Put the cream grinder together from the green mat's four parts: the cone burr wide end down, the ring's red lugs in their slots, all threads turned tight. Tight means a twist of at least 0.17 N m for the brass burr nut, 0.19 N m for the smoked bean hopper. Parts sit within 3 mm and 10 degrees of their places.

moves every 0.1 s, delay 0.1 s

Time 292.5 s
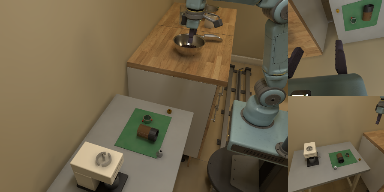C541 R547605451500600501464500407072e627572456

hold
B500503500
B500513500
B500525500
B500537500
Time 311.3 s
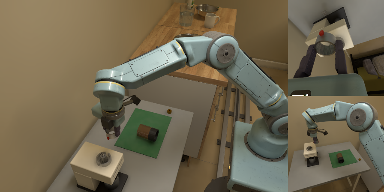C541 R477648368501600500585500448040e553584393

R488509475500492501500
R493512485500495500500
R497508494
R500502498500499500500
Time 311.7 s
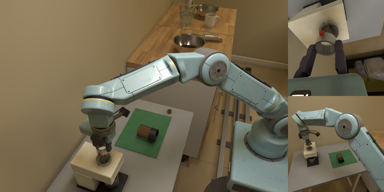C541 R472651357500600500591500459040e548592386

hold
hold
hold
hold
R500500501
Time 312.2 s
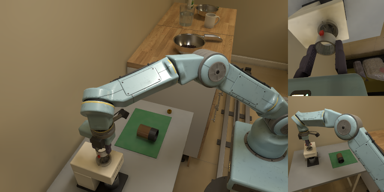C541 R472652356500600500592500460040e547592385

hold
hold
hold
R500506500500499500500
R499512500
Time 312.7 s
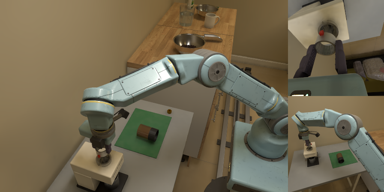C541 R472652356500600500592500460040e547592386

R499514500
R500512500
R500512500
R500513500
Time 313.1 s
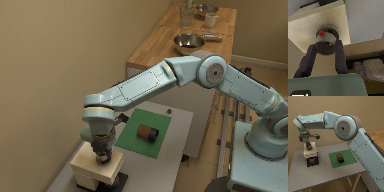C541 R472658356500600500592500461040e546593386

R500512500e497504505
R500512500
R499509500
R500504500
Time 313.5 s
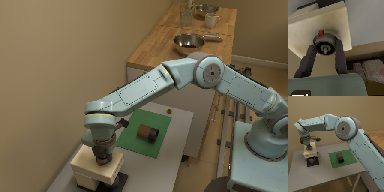C541 R472664356500600500592500461040e545595387

hold
hold
R500501501500500500510
hold
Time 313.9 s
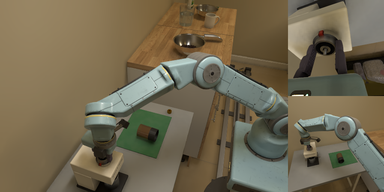C541 R472664356500600500592500461040e545595387

hold
hold
R500493500
R500478500500499500500
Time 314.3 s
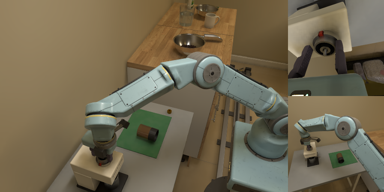C541 R472664356500600500592500461050e545595388

R507471507500498500492
R517477522500496500500
R524491535500494500500
R529505542499494500500
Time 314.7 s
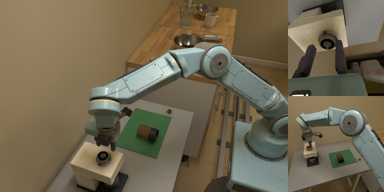C541 R476654363500600500594500465042e549589391

R529515543500494500500
R529518544500494500500
R529519543500493500500
R529519544500493500500
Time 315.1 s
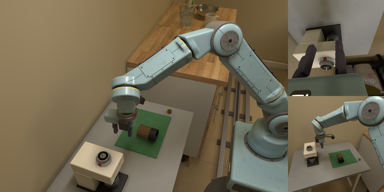C541 R489660381500600500597500474042e559578404

R529520544500494499500
R529519544500494500500
R529519544500494500500
R529519544500494500500
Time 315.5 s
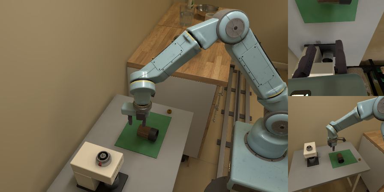C541 R502669401500600500599500484042e567574416

R528519543500494500500
R528519543500494500500
R529519544501494500500e515501527
R529520544501494500500e515503527
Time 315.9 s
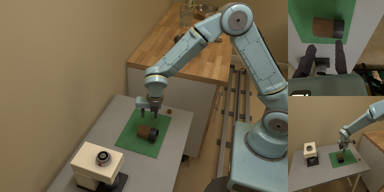C541 R514677419500600500600500493042e574572426

R529520544500494500500e514504526
R529519544500494500500
R528519543500494500500
R528520543500494499500
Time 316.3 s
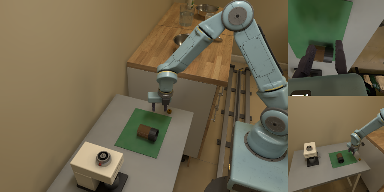C541 R527686439500600500600500502042e581573438

R526521540500494499500
R523522534500495500500
R516522523500496500500
R508523512
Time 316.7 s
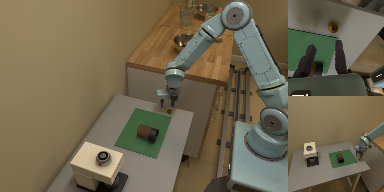C541 R538695454500600499599500510042e586578449

R502518504501499500500
R500508501
hold
R500500500
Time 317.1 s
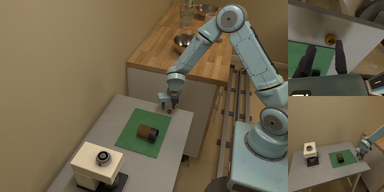C541 R539701456500600500599500512042e583582452

hold
R500504499
R501511498
R500515498
R499514499
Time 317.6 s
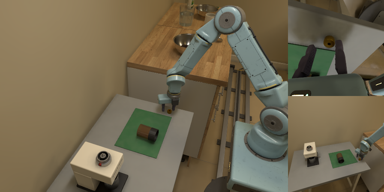C541 R539704456501600500599499512042e582583452

R498509500
R499504500
hold
hold
R500500500500499500460
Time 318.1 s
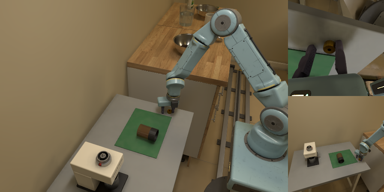C541 R538707456500600500599500512042e579585453

R500500500500499500460
R500500500499500500461
hold
R500500500
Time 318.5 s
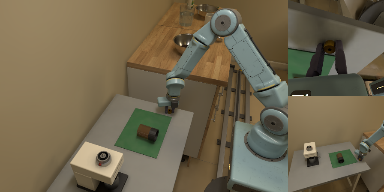C541 R538707456500600500599500513023e579586453

hold
hold
hold
R500486500500499500500
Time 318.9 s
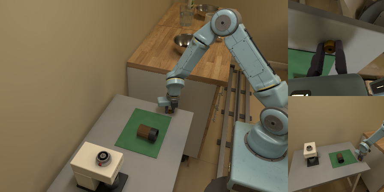C541 R538707456500600499599500513022e579586453

R498471497500498500500
R490465486500495500500
R481467474500493500500
R475470466500493500500
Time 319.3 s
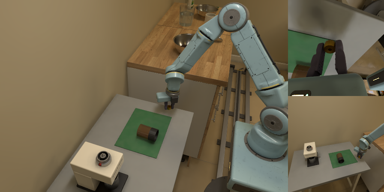C541 R534694450500600500598500519022e584578448

R473474462500492500500
R471477461500492500500
R471478461500492500500
R471478460500492500500
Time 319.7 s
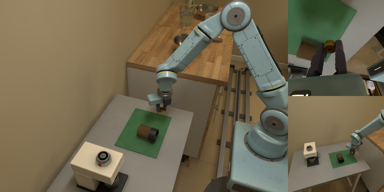C541 R523684435500600500596500529022e581575441

R471478460500492500500
R472478461500492500500
R471477460500492500500
R471478460500492500500
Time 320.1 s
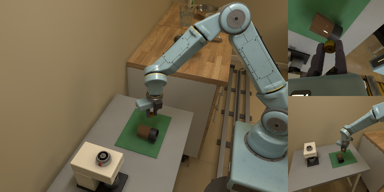C541 R511675418500600500591500541022e575574432

R471478460499493500500
R472478461499493500500
R471479461500492500500
R471481460500492500500
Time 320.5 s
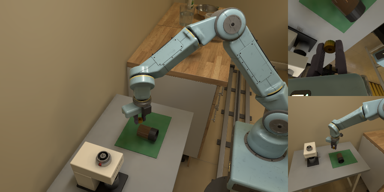C541 R498665401500600500586500551022e568576424

R470482459500492500500
R470484460500492500500
R470486458500492500500
R470489458500492501500
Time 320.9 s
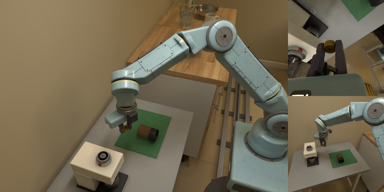C541 R484657381501600500578500562022e556583410

R470491459500493501500
R473493463500493500500
R477496468500494500500
R483502477500496500500
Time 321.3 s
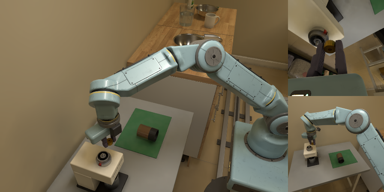C541 R473654366501600500572500569022e548591400

R489507485500497500500
R494506493
hold
hold
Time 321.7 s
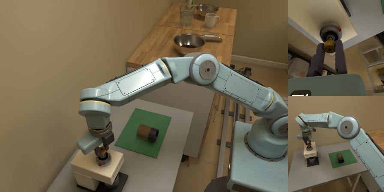C541 R469656360501600500570499572022e543597392

hold
R500502500
R500505499
R500508499
R500509500
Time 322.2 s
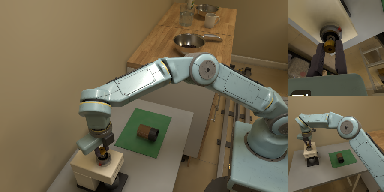C541 R469657360501600500570500572022e543598392

R500507500
R500504500
R500502501
hold
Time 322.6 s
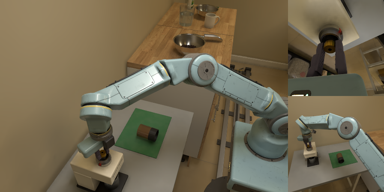C541 R469660360501600500570500572022e543599393

hold
R501500499500520500500
R502500497500540500500
R502500497500548500500
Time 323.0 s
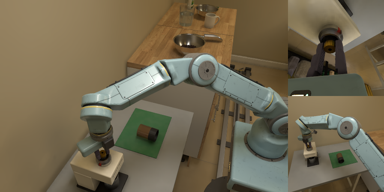C541 R469660359500600500583500556022e543598392

R501500496500550500500
R501500496501551500500
R500500496501551500500
R499500496500550500500
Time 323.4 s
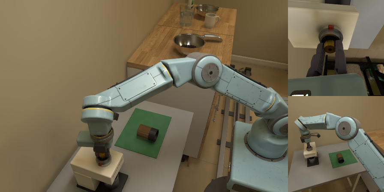C541 R470660358500600500599500484022e544596389

R498500496500551499500
R498500497500553499500
R497500497500553499500
R497500498500553499500
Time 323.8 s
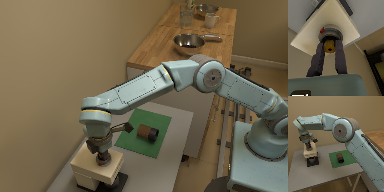C541 R469660356499600500559500419022e545596384

R496500499500554499500
R496500500500554499500
R496500501500555499500
R496500502500556499500
